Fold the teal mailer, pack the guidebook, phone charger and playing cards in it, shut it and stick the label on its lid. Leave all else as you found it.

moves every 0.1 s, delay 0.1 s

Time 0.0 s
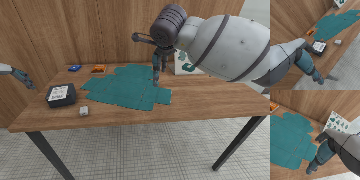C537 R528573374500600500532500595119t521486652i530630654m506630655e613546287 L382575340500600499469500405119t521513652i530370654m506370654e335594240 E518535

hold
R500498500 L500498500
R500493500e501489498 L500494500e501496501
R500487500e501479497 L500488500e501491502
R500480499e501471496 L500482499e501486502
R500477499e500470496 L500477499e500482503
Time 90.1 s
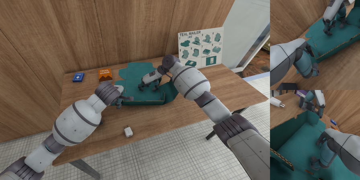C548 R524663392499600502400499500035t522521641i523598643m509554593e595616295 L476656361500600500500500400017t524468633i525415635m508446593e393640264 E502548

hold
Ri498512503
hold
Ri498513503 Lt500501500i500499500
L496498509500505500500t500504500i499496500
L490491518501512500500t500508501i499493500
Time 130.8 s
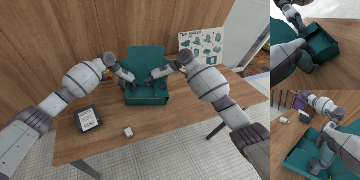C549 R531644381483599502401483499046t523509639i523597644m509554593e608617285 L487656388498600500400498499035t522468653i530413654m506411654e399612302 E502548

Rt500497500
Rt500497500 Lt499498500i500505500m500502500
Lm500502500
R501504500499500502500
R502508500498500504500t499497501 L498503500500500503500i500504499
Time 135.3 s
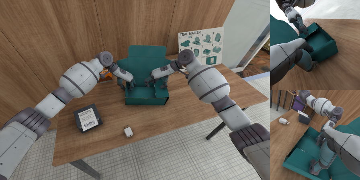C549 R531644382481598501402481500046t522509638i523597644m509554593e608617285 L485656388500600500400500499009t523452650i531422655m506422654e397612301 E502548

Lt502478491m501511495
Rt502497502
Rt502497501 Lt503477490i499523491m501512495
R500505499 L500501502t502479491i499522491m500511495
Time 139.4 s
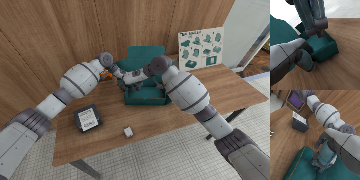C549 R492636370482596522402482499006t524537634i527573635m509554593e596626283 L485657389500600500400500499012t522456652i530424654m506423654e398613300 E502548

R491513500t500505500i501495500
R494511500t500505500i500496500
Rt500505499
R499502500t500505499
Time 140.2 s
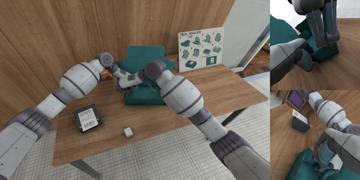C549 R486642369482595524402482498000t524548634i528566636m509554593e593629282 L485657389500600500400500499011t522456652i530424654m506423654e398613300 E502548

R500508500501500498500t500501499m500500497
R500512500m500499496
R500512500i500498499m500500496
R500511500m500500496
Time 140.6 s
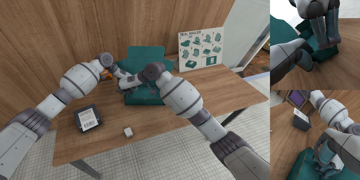C549 R486645369483596524401483498000t524548633i528565635m509554590e593629281 L485657389500600500400500499011t522456652i530424654m506423654e398613300 E502548

R501513500
R501516500m500500498 Lt500495499
R501518499 Lt501495499
R500519499i500499502 Lm500501500
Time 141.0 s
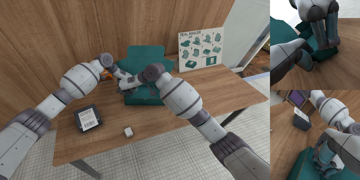C549 R486646369483595525401483498000t524548633i528564632m509554586e592630281 L485658389500600500400500499009t522455652i530427654m506425654e398613301 E502548

R500520499
R500521499t500501500
R500522499i500500503 Lm500501499
R500523499 Lt501496499
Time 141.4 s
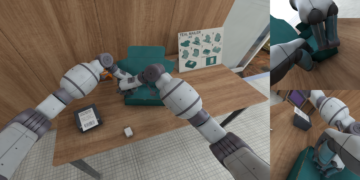C549 R486647370483595524402483498000t524548632i529564631m509554586e592630282 L485658389500600500400500499007t522454652i530427654m506425654e398613301 E502548

R500524498 Li500501500
Rt501503500i500498504m500500501 Lm500501500
Rm500500502
R500523498t500503500 Lt502496499
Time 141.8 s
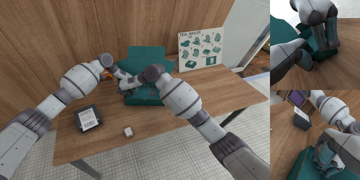C549 R486647370483596524402482498000t524548631i529565630m509554586e592630282 L485658389500600500400500499007t522453652i530427654m506425654e398613301 E502548

Ri499497504m500500502 Li500502500
R500523498501499499500
hold
hold
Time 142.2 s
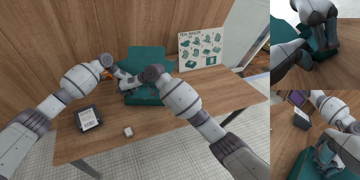C549 R486647370483596524402483498000t524548631i529564630m509554588e592630282 L485658389500600500400500499007t522453652i530427654m506425654e398613301 E502548

R500525498
R501526498
L500501502
Lt502495499
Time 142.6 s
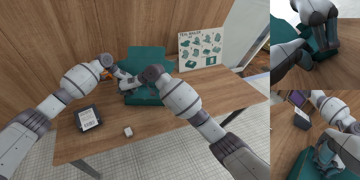C549 R486647370482595524402482498000t524547631i529564630m509554588e592630282 L485658389500600500400500499007t522453652i530427655m506425654e398613301 E502548

hold
R500526498
hold
R500519498 Lt501498500i500501500m500501500
R500508498 Lt500500499i500501500m500501500
R504494498t501504500 Lt500501500i500499500m500499500
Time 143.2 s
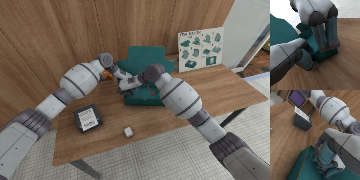C549 R486647370483596524402483498000t524547632i529564630m509554588e592630282 L485658389500600500400500499007t522453652i530427655m506425654e398613301 E502548

R510478498t501505499
R522468499i500497500 Lt500501500i500498500m500498500
R535470499t501506498i501496499 Lt500501500i500498500m500498500
R530487499t501506497i501496498m500500499 Lt500506500i500495500m500495500
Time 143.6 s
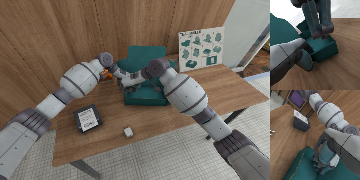C549 R490639368483596525401484498000t524548633i528563634m509554588e596627282 L485657388500600500400500499010t522455652i530425655m506424654e398612300 E502548

R515497500t501507497i501496498 Lt500511501i500492500m500492500
Rt502508496i501495497 Lt500511501i500493500
Rt501503498i500499500m500500496 Li500495500m500497500
Rt501501499i500501501
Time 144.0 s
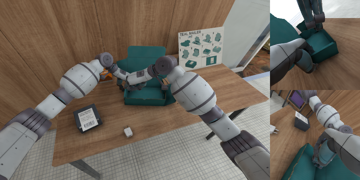C549 R498635368483595525401483497000t524548633i529563634m509554587e601625281 L485657388500600500400500499028t521465653i530417655m506416654e398613300 E502548

Lt500502500
R501500500i500501500 L501500500
R502499500m500500501 L500501500
R505499500 L500502499
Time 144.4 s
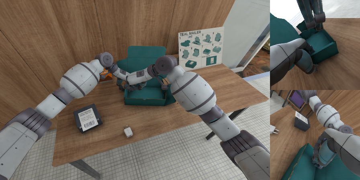C549 R498635369483595525401483498000t524548634i529565635m509554584e601625281 L485657389500600500400500499031t521467653i530416655m506416654e397613300 E502548

R517496499499501500500t500502499 L500497497
R534489499499501499500 L501485495500499500500
R547484499500501498500i500499500 L502471494500498500500
R550483499500500497500 L503463492500497500500
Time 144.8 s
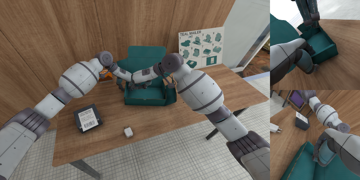C549 R505632368484596524401484499000t524548633i529565635m509554585e606623279 L485655388500600500400500499031t521468653i530416655m506416654e397612300 E502548

R549484499500500497500 L500460492499497500500
R548484500499501497500 L495461494499497500500
R544485499499501497500 L492466496
R539487499 L490474498
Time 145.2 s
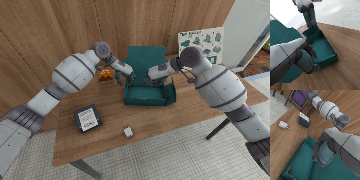C549 R527625368488596525401488500000t524548633i528565635m509554585e618617275 L484637385500600500400500494031t521468653i530416655m506416654e393608301 E502548

R527491500500500498500 L491484499
R514497501
hold
R499501500
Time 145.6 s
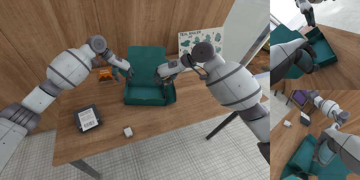C549 R536621368490596525401490500000t524548633i528565635m509554585e624613273 L482631385500600500400500494031t521468653i530416655m506416654e390605302 E502548

R499500500
L500500500
Rt501502499i500499500
L499500499
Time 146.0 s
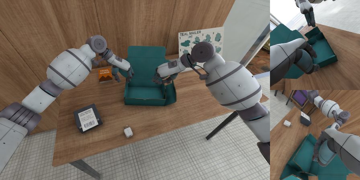C549 R536621367490596525401490500000t524548633i528565635m509554585e625613273 L482631385500600500400500494031t521468653i530416655m506416654e390605302 E502548

L498499499
hold
hold
hold
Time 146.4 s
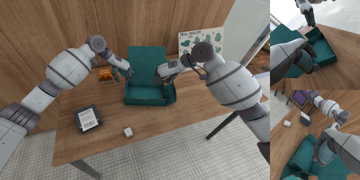C549 R536621367490596525401490500000t524548633i528565635m509554585e625613273 L481631384500600500400500494031t521468653i530416655m506416654e390605302 E502548

Li500499500
Lt500507502i499491502m500506496
Lt499522503i496475503m501521479
Lt500534501i494467500m502530456
Lt501535498i493467496m503522452
Lt501526496i495478495m501506466
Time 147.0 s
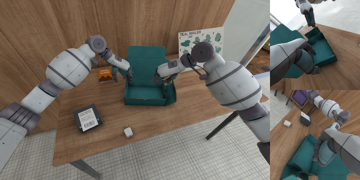C549 R536621367490596525401490500000t524548633i528565635m509554585e625613273 L481631384500600500400500494046t521481656i528398658m506431641e390605302 E502548

Lm501501484
Lt500506498m500501493
Lm500500495
hold
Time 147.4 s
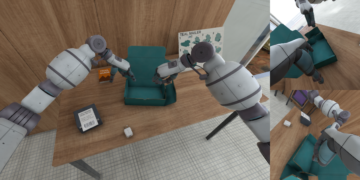C549 R536621367490596525401490500000t524548633i528565635m509554585e625613273 L481631384500600500400500494084t522513652i522371653m508446597e390605302 E502548

Lm500499498
Rt501498503i499503504m500499505
Rt498483515i497526519m499502528
Rt498460521i495550521m497525556
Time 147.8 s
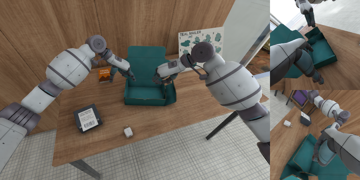C549 R536621367490596525401490500000t524547634i528565636m509554586e625613273 L481631384500600500400500494085t522513652i522371653m508445593e390605302 E502548

Rt497451515i501557511m497567561
Rt499460505i505536500m498565540
Rt500476498m500545513
Rt500488498i503505499m500519500
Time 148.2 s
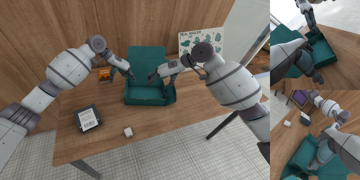C549 R536621367490596525400490500104t521495654i528625655m506614655e625613273 L481631384500600500400500494085t522513652i522371653m508446593e390605302 E502548

Rt500494498m500512499
Ri500503499m500508500
hold
R505501501499500501500t500506502i500494501m500493501 L505501499t500491502i500510502
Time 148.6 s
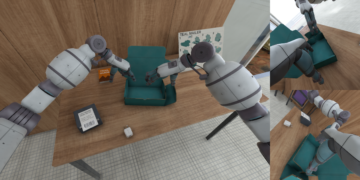C549 R536621367490596525401490500119t521486652i530629654m506629654e625613273 L481631384500600500400500494085t522513652i522371653m508446593e390605302 E502548

R514501504497501503500t500509502i500490501m500489500 L514504497500501501500t500487502i500513502
R524502507496502504500t500511501i500488501m500489500 L526507495500503501500t500485501i500514501
R531503508495502505500t500510500i500489500m500490500 L534509493500505500500t500488500i500511500
R534504509494502506500t500509499i500490500m500490500 L538512493500505500500t500490500i500511500
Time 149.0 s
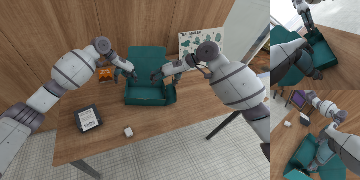C549 R543622369487597521401486502100t522497654i530617655m506619655e626612272 L488633383500600500400500497063t522499653i522386655m508446593e393606303 E502548

R535504509493503507500t500509500i500489500m500489500 L539516492500505500500t500491500i500511497
R535504510493503506500t500510500i500489500m500489500 L534522494500505500500t500491496i500511491
R536504510493503506500t500511500i500489500m500489500 L526530495500504500500t501490490i500505495e517510501
R536504510494503506500t500510500i500495500m500495500 L517536497i501503493e511511497
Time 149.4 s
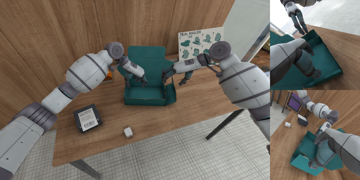C549 R556623372478597513403477507075t522509654i530604655m506605655e629612269 L502640380499600500400499504044t522487651i522401649m508446593e403610305 E502548

R535505509494503506500t500508500i500495500m500495500 L508539498501501500500t500500499i501502496
R535506507495502507500t500503500m500496500 L503536499t500499497
R535509506496501508500t500502500 L500529500t498499497
R534514503498501509500t500505499i500495499m500497499 L500522500
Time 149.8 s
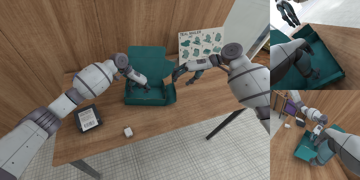C549 R570625375468595506406468512060t522517653i530598655m506598655e631610268 L506655379499600500400499505038t523483645i523403644m508446593e406614303 E502548

R531518501500501511500t499500500i501500500m500499500 L499516500t500499498
R523523499501500511500t499500500i500501500 L500512500
R511526499501500510500t500499500m500501500 L500510500
R500527500501500508500 L500510500
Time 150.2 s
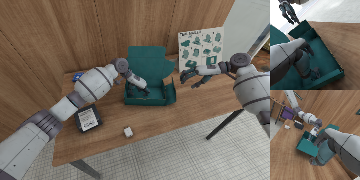C549 R580631375456590506411456513058t521519653i530596654m506597655e630614264 L506661379499600500400499505036t522481642i523403644m508446593e407617302 E502548

R497522501501500506500 L499511500
R491515501501500505500 L499512500i500499500
R483507501500500505500 L499516500
R476503502500500505500 L499518500499500501500
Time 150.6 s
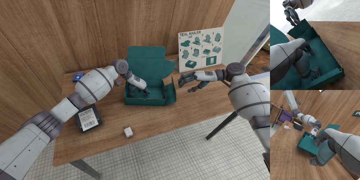C549 R578640376446584508417446512058t521519653i530597654m506598654e626619264 L506663380500600501400500505036t522481641i523403643m508446593e408618302 E502548

R474501503501500506500 Lt501501501
R474501504501500505500 Li499499502
R473500504500500504500
R472498504500500503500e492506502 Lt501501502
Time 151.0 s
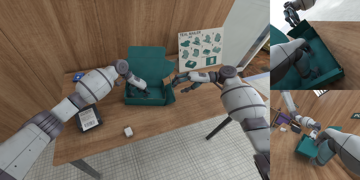C548 R568640376440580509421440511058t521519653i530597654m506598654e621624264 L506663380500600501400500505036t522481641i523403642m508446593e408618302 E502548

R473498504
R473499504500500500500 Li499498503
R472502504500500498500
R473506504499500495500i501500500
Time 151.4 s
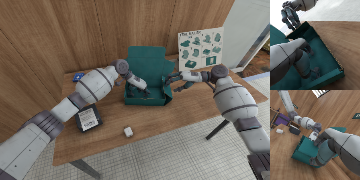C548 R556639377439579508422439511058t521519653i530597654m506598654e618626265 L506663380500600501400500505037t522482641i523404643m508446593e408618302 E502548

R474508504499500493500 Lt501500502
R475511504499500491500 Li499497503
R475514504499500490500
R481512504499501492500 Li499496503
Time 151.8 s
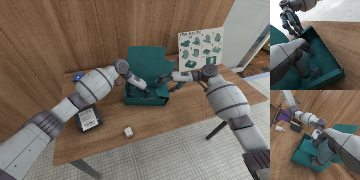C548 R546643378448585507416448512059t521519653i530597654m506598654e615627267 L506663380500600501400500505037t522482642i523404643m508446593e408618302 E502548

R490507503i499500500 Lt502500502
R498502503500500499500m500499500 Li499495502
hold
Li499495502
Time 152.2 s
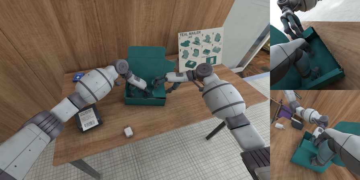C548 R543645378453588507413453513059t521518653i530597654m506598654e614626269 L506663380501600501400500505036t522481642i523404644m508446593e408618302 E502548

hold
Li499494502
R500502504
R500503505m500499500
R500503505t500501500
Rt500502500 Li499494502
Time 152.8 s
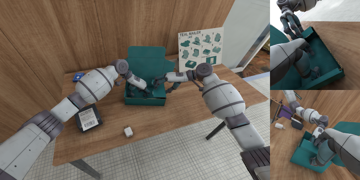C548 R543645378453588507413453513059t522518653i530597654m506598654e614626269 L506663380500600501400500506036t522481642i523403644m508446593e408618302 E502548

Rt500502500 Lt502501501
Rt500502500
Rt500501500 Li499493502
R499504505499500496500i500496500
R498508508498500489500t499500500i500495500 Li498493502
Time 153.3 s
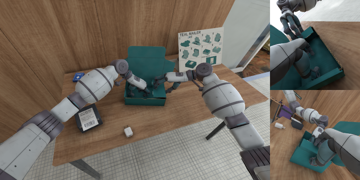C548 R543645378453588507413453513059t522518653i530597654m506597654e614626269 L506663380501600501400500506036t523481642i523403643m508446593e408618302 E502548

R497510511497500484500
R497512512497500483500i500499500 Lt502501501
R498512510498500484500t500507500i500497500m500498500
R500513506498500486500
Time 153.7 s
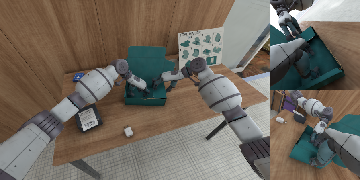C548 R543649382473596504405472514057t521518653i530593654m506597654e614621275 L506663380501600501400501506036t522481642i523403643m508446593e408618302 E502548

R501513504499501489500m500498500 Li498493502
R502512503499501492500t500505500i500496500m500497500
R502511502499500494500i500496500m500497500
R502509503499500495500t500504500m500497500
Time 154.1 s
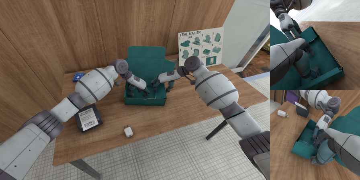C548 R544653382487599502402487515046t522525653i530589654m506594654e614619279 L506663380501600501400501506036t522481642i523403643m508446593e408618302 E502548

R502509502499500495500t500504500i500497500m500497500 Li498492502
R503508502499500495500t500504499i500497499m500497499 Lt502501501
R503507502499500494500t500504499i500496499m500497499
R503507503499500492500m500497500
